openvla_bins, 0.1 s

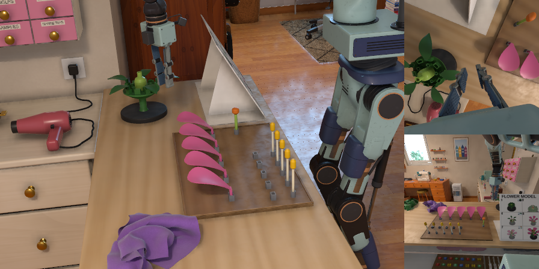R -115 -171 1746, 10 88 46, 67 28 -69, 28. Base. Camera 1527, -7 -90 -42

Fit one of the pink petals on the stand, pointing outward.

136 139 111 126 102 115 52 128 128 128
